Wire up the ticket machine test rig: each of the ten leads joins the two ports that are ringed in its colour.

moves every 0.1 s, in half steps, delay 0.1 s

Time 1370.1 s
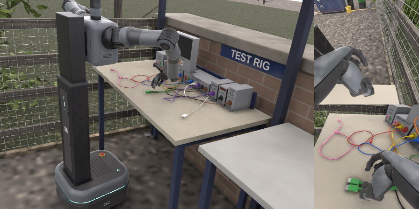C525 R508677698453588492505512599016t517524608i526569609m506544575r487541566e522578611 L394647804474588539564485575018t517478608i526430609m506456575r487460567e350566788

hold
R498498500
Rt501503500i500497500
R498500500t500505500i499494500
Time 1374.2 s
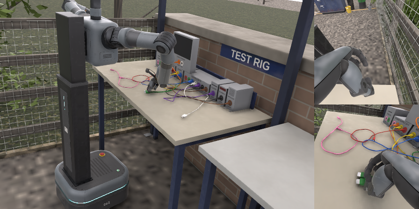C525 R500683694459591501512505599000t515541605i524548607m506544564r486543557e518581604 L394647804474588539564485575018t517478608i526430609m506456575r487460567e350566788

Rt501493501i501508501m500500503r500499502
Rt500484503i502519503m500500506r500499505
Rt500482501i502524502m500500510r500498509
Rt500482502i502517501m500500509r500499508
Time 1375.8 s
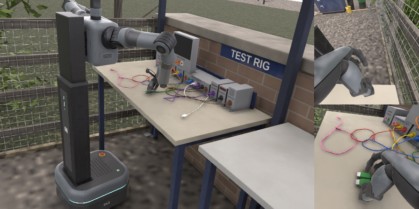C525 R501683694459591501512505599021t517521608i526572609m506544575r487540567e518581604 L394647804474588539564485575018t517478608i526430609m506456575r487460567e350566788

hold
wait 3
R500498500
hold
hold
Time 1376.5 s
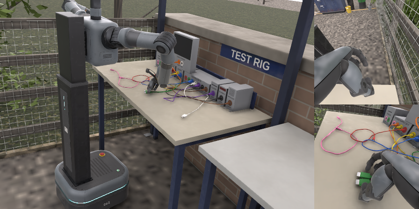C525 R501683694459591501512505599020t517521608i526572609m506544575r487540567e518581604 L394647804474588539564485575018t517478608i526430609m506456575r487460567e350566788

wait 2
R495496508508500501500
R494492515514500502500
R496496518510500501500
R494500517
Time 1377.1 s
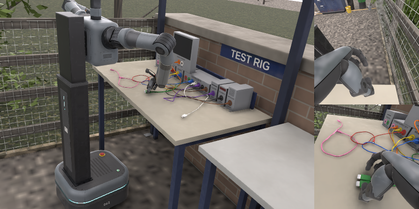C525 R500682696458591505512500599020t517521608i526572609m506544575r487540567e517583602 L394647804474588539564485575018t517478608i526430609m506456575r487460567e350566788

R496504514
R499506506
R500506500
hold
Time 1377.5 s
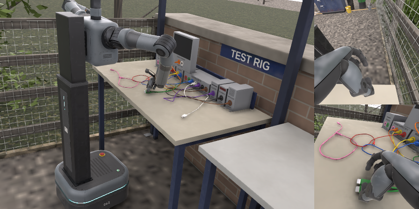C525 R499682699458590506512498599020t518521607i526572609m506544575r487540567e518585604 L394647804474588539564485575018t517478608i526430609m506456575r487460567e350566788

R500504496
R503504494
R503504488
R506504483t498498501
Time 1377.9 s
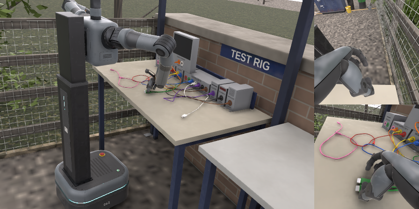C525 R499682698458590506512498599019t518522607i526572609m506544575r487540567e518585603 L394647804474588539564485575018t517478608i526430609m506456575r487460567e350566788

R506504481
R506504479
R506504479t498497501
R506504483t498497501
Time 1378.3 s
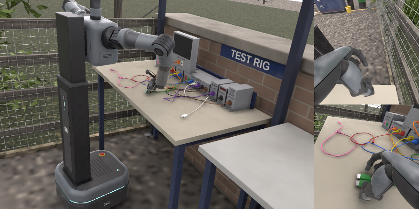C525 R501683694458591506512498599019t518522607i526572609m506544575r487540567e516583600 L394647804474588539564485575018t517478608i526430609m506456575r487460567e350566788

R503502488
R501498492t501500500
R500494496
R502488500
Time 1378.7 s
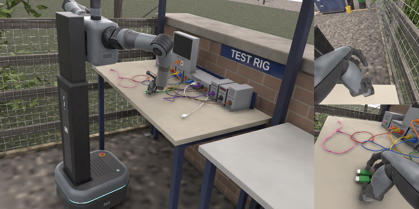C525 R501683691458590507512498599021t517520608i526572609m506544575r487540567e515583599 L394647804474588539564485575018t517478608i526430609m506456575r487460567e350566788

R507486507496502504500
R513488511491506507500t500503500i500497500
R518488516491506507500t500504499i500496499m500500499
R520488518493504505500t500502500i500498500m500501500
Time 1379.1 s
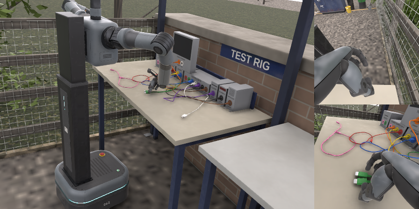C525 R503680693455589504515503599019t517522608i526570609m506544575r487540567e516580601 L394647804474588539564485575018t517478608i526430609m506456575r487460567e350566788

R518490518495504506500t500503499i500497499m500500499
R515492514496502504500t500507498i499493497m500500497r500500497
R507494507t500499500i500501500m500500501r500500501
Rt500498501m500500501r500500501
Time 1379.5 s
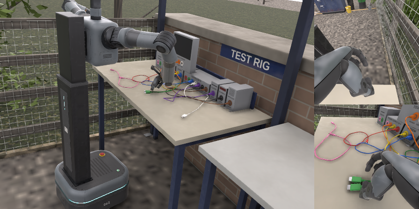C525 R507678696452588502516507598011t518527606i526565607m506544573r487540565e518580604 L394647804474588539564485575018t517478608i526430609m506456575r487460567e350566788

R500500500t500496501
hold
Rt499500500i500500501
R492500499t500501500i500499500
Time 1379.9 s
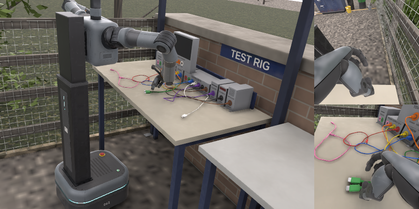C525 R507678696453588502516507598017t517524607i526569609m506544575r487540567e518580604 L394647804474588539564485575018t517478608i526430609m506456575r487460567e350566788

R482500498500502498500
R472502499500502496500
R464504498
R460510498500500496500
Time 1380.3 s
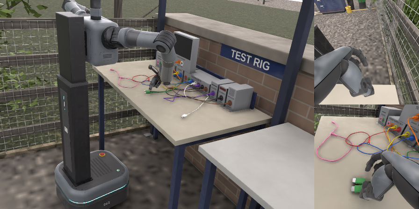C525 R501678696454589502517506598015t517524607i526568609m506544575r487540567e518580603 L394647804474588539564485575018t517478608i526430609m506456575r487460567e350566788

R458514497500500496500t500499500
R462516498502500496500
R470516497
R480512498500500498500
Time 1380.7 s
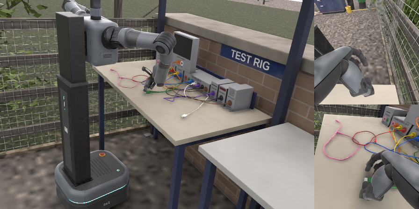C525 R493682696457590503518505598016t517524607i526568609m506544575r487540567e518582603 L394647804474588539564485575018t517478608i526430609m506456575r487460567e350566788

R486508498
hold
hold
hold
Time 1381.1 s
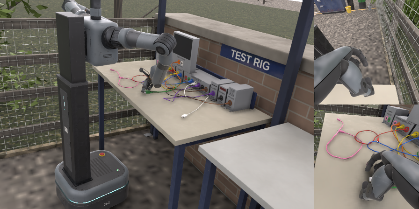C525 R492683695457590503518505598016t517524607i526568609m506544575r487540567e518582604 L394647804474588539564485575018t517478608i526430609m506456575r487460567e350566788

R500502500
R500504500
R500506500500502498500
R500506500
R500506500500500500500
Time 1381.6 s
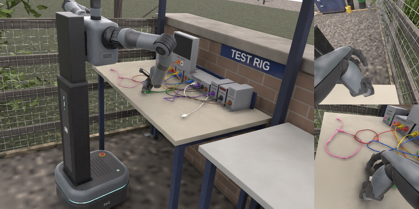C525 R492684695458591504519505598016t517524607i526568609m506544575r487540567e518583604 L394647804474588539564485575018t517478608i526430609m506456575r487460567e350566788

R500506500
R500500500
hold
R500500500
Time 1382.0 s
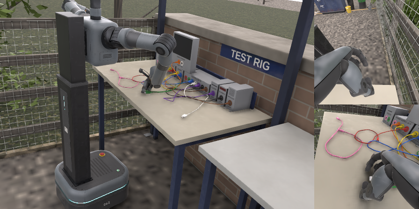C525 R492684696458591504518505598016t517524607i526568609m506544575r487540567e518583604 L394647804474588539564485575018t517478608i526430609m506456575r487460567e350566788

hold
hold
hold
R504500500
R510500499500498502500
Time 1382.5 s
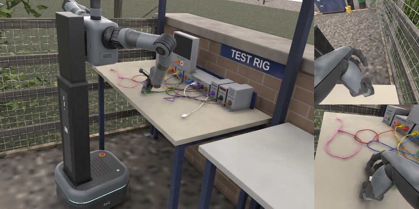C525 R492684695458591504518505598016t517524607i526568609m506544575r487540567e518583604 L394647804474588539564485575018t517478608i526430609m506456575r487460567e350566788

R516500500
R522500502
R524500503
R528498501
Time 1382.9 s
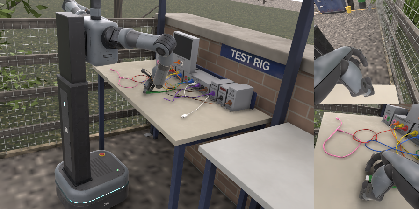C525 R495684696457590503517505598016t517524607i526568609m506544575r487540567e519583604 L394647804474588539564485575018t517478608i526430609m506456575r487460567e350566788

R526500501
R524500501
R518502502
R512502501
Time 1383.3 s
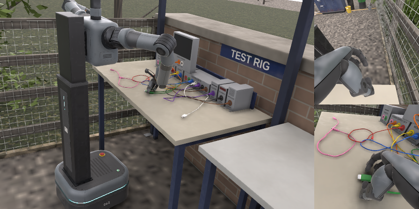C525 R500684696457590503517505598016t517524607i526568609m506544575r487540567e519583604 L394647804474588539564485575018t517478608i526430609m506456575r487460567e350566788

hold
Rt500501500
hold
hold
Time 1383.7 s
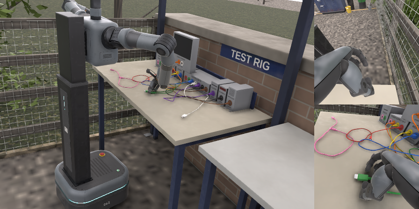C525 R502684696457590503517505598016t518524607i526568609m506544575r487540567e519584604 L394647804474588539564485575018t517478608i526430609m506456575r487460567e350566788

R500502500t500505500i500495500
R500504500
R500506500i499495500
R500506500t499502500i499495500
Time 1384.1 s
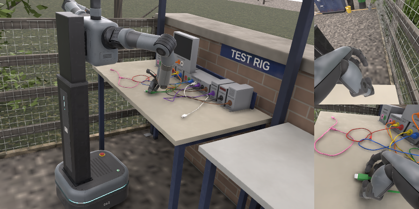C525 R502685696457590503517505598010t518528607i526564609m506544575r487540567e519584604 L394647804474588539564485575018t517478608i526430609m506456575r487460567e350566788

R502504500i499495500
R502504500t499502500i499495500
Rt499503500i499495500
Ri500497498
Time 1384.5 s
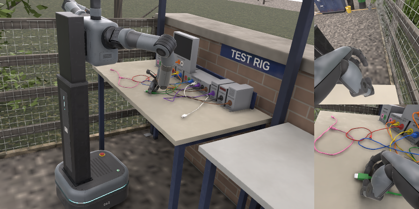C525 R502685696457590503517505598005t518530607i525559609m506544575r487540567e519585604 L394647804474588539564485575018t517478608i526430609m506456575r487460567e350566788

Rt501511496i499489493m500500498r500500497
R500502500t502519491i499483488m500500497
R500492502t502521490i498481487m500500497r500500497
R500482502m500500497r500500497
